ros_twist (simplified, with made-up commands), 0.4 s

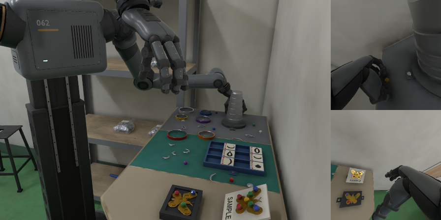R 586 17 333, 0 0 -100, 100 0 0, 96, tips 17 -13 122, 29 106 123, 6 107 125, -18 107 121. L 276 744 1, -1 -1 -100, -56 -83 1, 10, tips 17 -28 107, 26 -65 109, 6 -44 75, -13 -40 67. Base. Camera 972 -285 440, -73 60 -33, 63 77 1

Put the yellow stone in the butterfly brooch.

right_twist: {linear: {x: 0.000, y: 0.000, z: 0.000}, angular: {x: 0.00, y: 0.00, z: 0.00}}
right_gripper: {position: 0.096}
right_thumb: {thumb_x: 0.000, thumb_y: 0.000, thumb_z: 0.000}
right_index: {index_x: 0.000, index_y: 0.000, index_z: 0.000}
right_middle: {middle_x: 0.000, middle_y: 0.000, middle_z: 0.000}
right_ring: {ring_x: 0.000, ring_y: 0.000, ring_z: 0.000}
left_twist: {linear: {x: 0.000, y: -0.001, z: -0.008}, angular: {x: 0.00, y: 0.00, z: 0.00}}
left_gripper: {position: 0.006}
left_thumb: {thumb_x: 0.000, thumb_y: -0.008, thumb_z: -0.003}
left_index: {index_x: 0.000, index_y: 0.008, index_z: -0.005}
left_middle: {middle_x: 0.000, middle_y: 0.000, middle_z: -0.008}
left_ring: {ring_x: 0.000, ring_y: 0.000, ring_z: -0.008}
cmd_vel: {linear: {x: 0.000, y: 0.000}, angular: {z: 0.000}}
